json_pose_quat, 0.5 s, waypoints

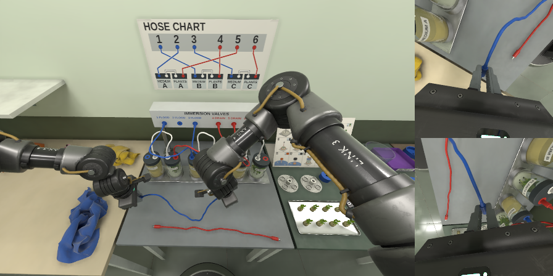R 413 -76 187, 28 -18 -94, 89 42 18, 12. L 416 290 144, 20 -4 -98, -95 -26 -19, 12. Base. Head 0 45. Camera 132 1 784, 71 0 -70, 0 -100 0
{"right": {"position": [0.413, -0.076, 0.187], "rotation": [0.168, 0.539, 0.825, 0.002], "gripper": 0.012}, "left": {"position": [0.416, 0.290, 0.144], "rotation": [0.045, -0.788, 0.607, -0.094], "gripper": 0.012}, "base": [0.000, 0.000, 0.000], "head": [-0.001, 0.782]}

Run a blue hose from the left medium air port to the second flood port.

{"right": {"position": [0.491, 0.054, 0.323], "rotation": [0.190, 0.314, 0.917, 0.158], "gripper": 0.000}, "left": {"position": [0.465, 0.319, 0.205], "rotation": [-0.068, -0.832, 0.440, -0.332], "gripper": 0.000}, "base": [0.000, 0.000, 0.001]}
